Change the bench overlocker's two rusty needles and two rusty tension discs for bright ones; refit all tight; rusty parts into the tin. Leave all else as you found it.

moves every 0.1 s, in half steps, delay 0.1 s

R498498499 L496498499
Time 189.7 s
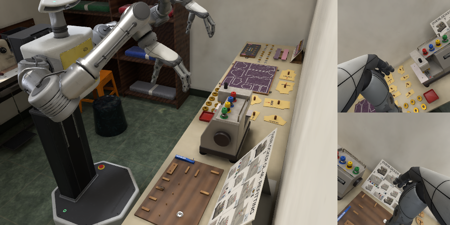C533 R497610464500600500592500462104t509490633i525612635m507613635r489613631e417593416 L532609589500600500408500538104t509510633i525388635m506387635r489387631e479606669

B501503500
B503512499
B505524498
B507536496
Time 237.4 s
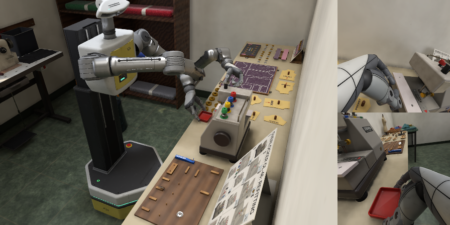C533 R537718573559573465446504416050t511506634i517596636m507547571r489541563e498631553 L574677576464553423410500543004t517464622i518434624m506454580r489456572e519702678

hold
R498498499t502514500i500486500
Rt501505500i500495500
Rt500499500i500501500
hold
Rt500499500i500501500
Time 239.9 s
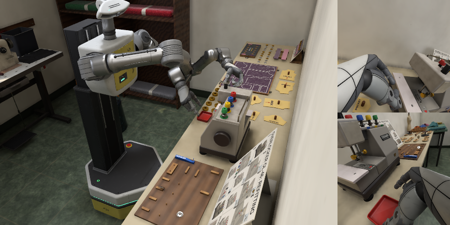C533 R532707571567573489482502402053t511504635i516599637m507547579r489544570e496614544 L575677576464553423410500543004t517464622i518434624m506454580r489456572e519702678

R495494481499462502500t499504500i500496500m500500499r500500499
R493494481499462502500t499492499i500508499m500500503r500500502
R493492481498464501500
R495492481500464500500i500505499
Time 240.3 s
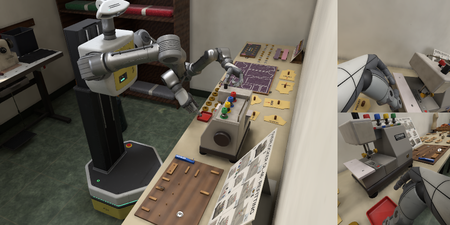C533 R531706568567574508511501401056t511502634i516601636m507547580r489543571e494607537 L574677576464553423410500543004t517464622i518434624m506454580r489456572e519702679

R495492481500462500500
R495494481498462501500
R495494481499464502500
R497492482499464502500
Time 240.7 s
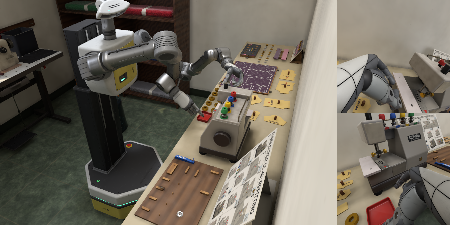C533 R531705565561575526538500408059t510500634i516603635m507547581r489543571e490600529 L574677576464553423410500543004t517464622i518434624m506454580r489456572e519702679

R497492482498462501500e478470458
R495492481498462501500e476472459
R495492483500462500500e473474455
R497492482500464500500
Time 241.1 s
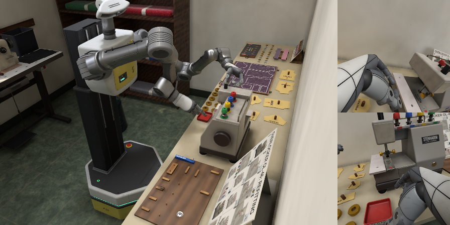C533 R530704562551576541563500422059t510500634i516603635m507547581r489543571e485594520 L574677576464553423410500543004t517464622i518434624m506454580r489456572e519702679

R497492482499464502500e465490433
R497494482499462502500e457504410
R499496482500464500500e447528390
R511508480500472500500e449558388
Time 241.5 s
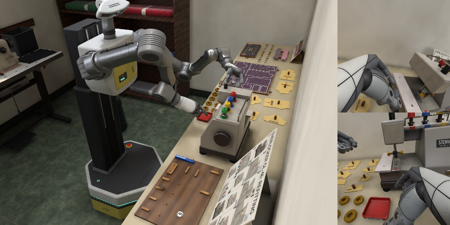C533 R529703559537577553582500443059t510500634i516603635m507547581r489543571e476595502 L574677576464553423410500543004t517464622i518434624m506454580r489456572e519701679

R521520478500482500500e461570409
R517516485e478548448
R507504494502498499500
R500498500
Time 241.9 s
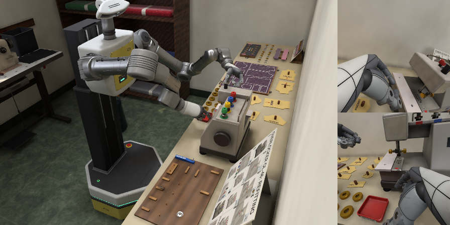C533 R532706556532577555586500450059t510500634i516603635m507547581r489543571e470604490 L575677576464553424410500543004t517464622i518434624m506454580r489456572e519702679

hold
hold
hold
R506520513500502500500e511540495
R511540526500504500500e525566501
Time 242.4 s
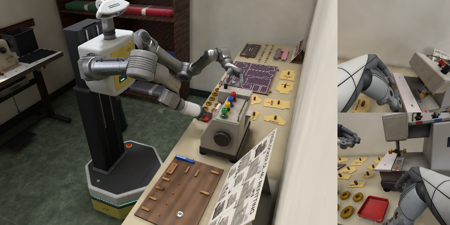C533 R533706556532577556586500449059t510500634i516603635m507547581r489543571e470607489 L574677576464553423410500543004t517464622i518434624m506454580r489456572e519702679

R512544530500504500500
R511538526499504498500
R511532524
R510524520e515536508
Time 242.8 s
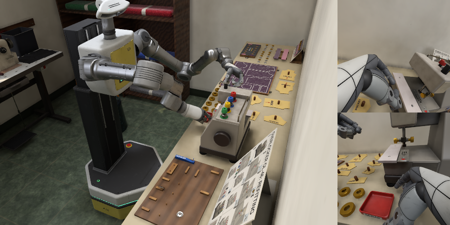C533 R536716562534577554585500447059t510500634i516603635m507547581r489543571e477618492 L575677576464553423410500543004t517464622i518434624m506454580r489456572e519701679

R503514512e507528504
hold
hold
hold
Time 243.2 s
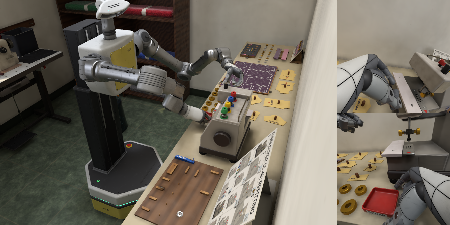C533 R537719564534577554585500447059t510500634i516603635m507547581r489543571e477621493 L574677576464553423410500543004t517464622i518434624m506454580r489456572e519702679

Rt500501500i500498500
Rt501504500i500495500
Ri500495500
Rt501504500i500495500
Rt500499500i500495500
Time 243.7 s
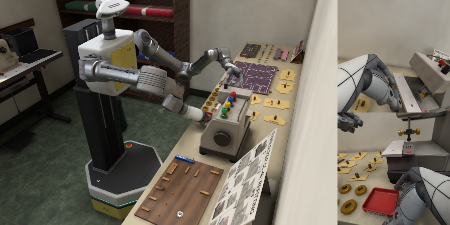C533 R537719565534577554585500447054t511502634i516598635m507547581r489543571e477621493 L574677576464553423410500543004t517464622i518434624m506454580r489456572e519702679

Rt500499500i500495500
Ri500495500
Ri500495500
Ri500495500
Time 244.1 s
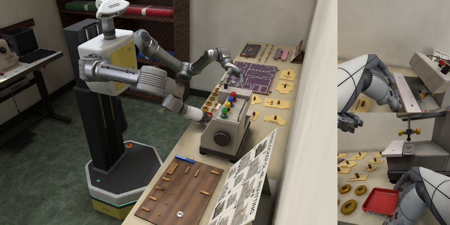C533 R537719564534577554585500447052t511502634i516592635m507547581r489543571e477621493 L574677576464553423410500543004t517464622i518434624m506454580r489456572e519702679

Ri500495500
Ri500495500
Ri500495500
Ri500495500
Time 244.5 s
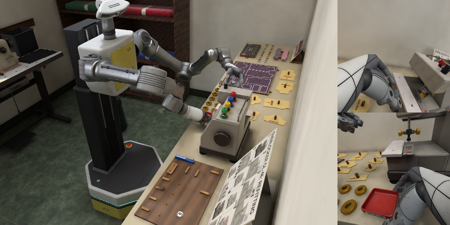C533 R537719564534577554585500447049t511501634i516586635m507547581r489543571e477621493 L574677576464553423410500543004t517464622i518434624m506454580r489456572e519702679

Ri500495500
Ri500495500
Ri500495500
Rt500507500i500495499m500500499
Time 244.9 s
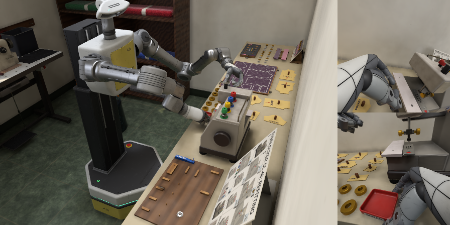C533 R537719564534577554585500447047t510501634i516581636m507547581r489543571e477621493 L574677576464553423410500543004t517464622i518434624m506454580r489456572e519702679

Rt501515501i501490498m500500497r500500497
Rt501521500i502485497m500500496
Rt501519500r500500497
Rt501520500i502484497m500500497r500500497
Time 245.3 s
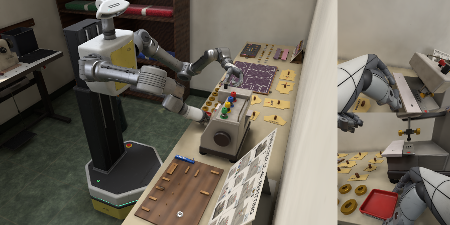C533 R537719565534577554585500447045t511503634i517580635m507547577r489543568e477621493 L574677576464553423410500543004t517464622i518434624m506454580r489456572e519702679

Rt501520500m500500497r500500497
Rt501520500m500500497r500500497
Rm500500497r500498498
hold
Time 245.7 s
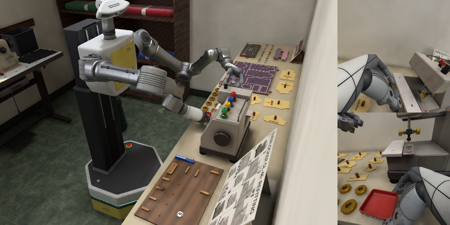C533 R537719565534577554585500447045t511503634i517579635m507547573r489543565e477621493 L574677576464553423410500543004t517464622i518434624m506454580r489456572e519702679

Rr500498499
hold
Rr500499499
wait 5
R499472498
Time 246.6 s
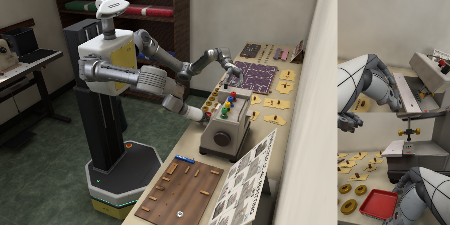C533 R537719565534577554585500447045t511502634i517579635m507547572r489541563e477621493 L574677576464553423410500543004t517464622i518434624m506454580r489456572e519702679

R499448498500502500500
R494438500499510502500
R489440499499520504500e501444520
R488454495498528507500
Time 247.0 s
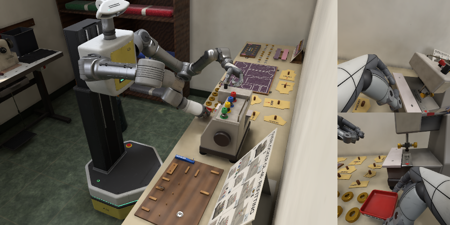C533 R536707564537577551580501440044t511503634i517580635m507547572r489541563e476610494 L574677576464553423410500543004t517464622i518434624m506454580r489456572e519702679

R488468495498534509500
R488474495498536509500
R488476495498536509500
R486476495496536509500
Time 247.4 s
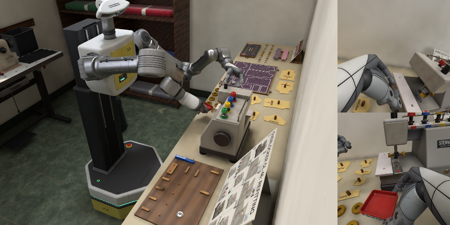C533 R535701562544580540562505422044t511503634i517580635m507547572r489541563e479605500 L575677576464553423410500543004t517464622i518434624m506454580r489456572e519701679

R486476495496536509500
R488476495496536509500
R488476495498536509500
R488476495498536509500e512488530
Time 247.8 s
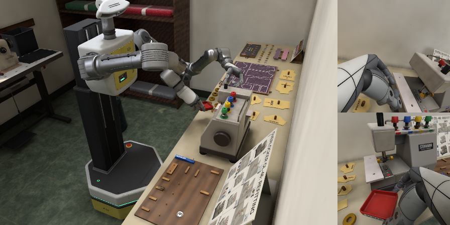C533 R533696560547584526539506408044t511503634i517580635m507547572r489541563e481602506 L574677576464553423410500543004t517464622i518434624m506454580r489456572e519701679

R488476495496536509500e513488532
R488476495496536509500e512492528
R488476495498536509500
R490476492498536507500
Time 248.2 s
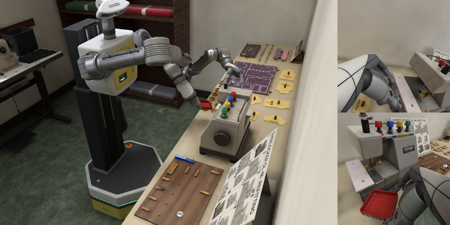C533 R530691559547588511512506401044t511503634i517580635m507547572r489541563e484599512 L575677576464553423410500543004t517464622i518434624m506454580r489456572e519701679

R490476492496536507500
R490476494496536509500
R490476494498536509500
R490476494498536507500
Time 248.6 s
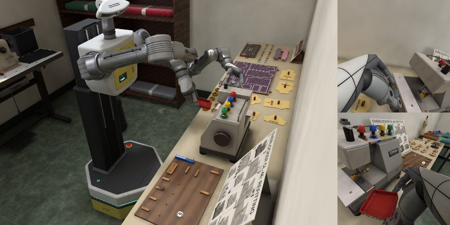C533 R529686557542591497485504401044t511503634i517580635m507547572r489541563e486599517 L575677576464553423410500543004t517464622i518434624m506454580r489456572e519701679

R490476494498536509500e505488526
R490476494498534509500e503476532
R490476494498532507500e500474531
R495484495499520504500e501488518
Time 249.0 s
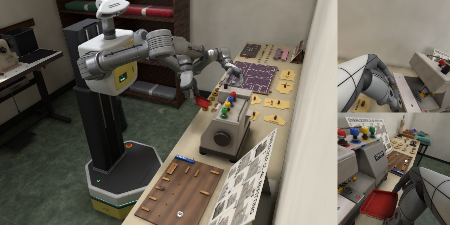C533 R526681555534593486460501409044t511503634i517580635m507547572r489541563e486594523 L575677576464553423410500543004t517464622i518434624m506454580r489456572e519701679

R497494497e500496506
Re501502502
hold
R501498498501500502500
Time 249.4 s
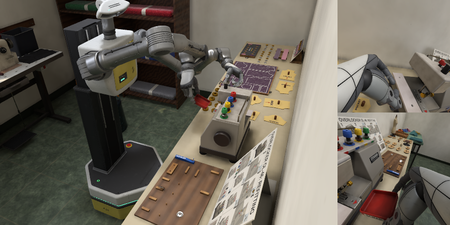C533 R526681555533593485457500410044t511503634i517580635m507547572r489541563e486594523 L574677576464553423410500543004t517464622i518434624m506454580r489456572e519702679

R518500491507498511500
R536500482514498519500
R545502475514498521500
R543502476511498518500 L498498499
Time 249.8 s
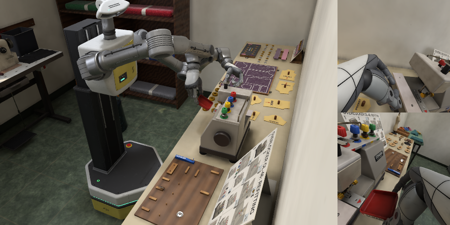C533 R533681552521597492458502409044t511503634i517580635m507547572r489541563e486597520 L575677576464553423410500543004t517464622i518434624m506454580r489456572e519702679

R540502481508500512500
R536500482505500509500
R529500484
R522500488
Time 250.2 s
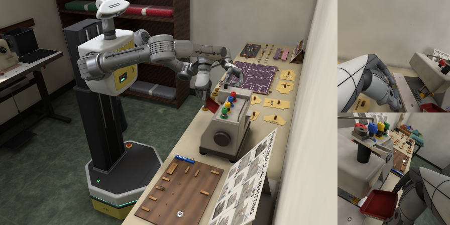C533 R541682548513599496458502409044t511503634i517580635m507547572r489541563e488601520 L575677576464553423410500543004t517464622i518434624m506454580r489456572e519702679

R516502491498500494500
R512504492495500491500
R503508497491500484500
R496512499489500474500
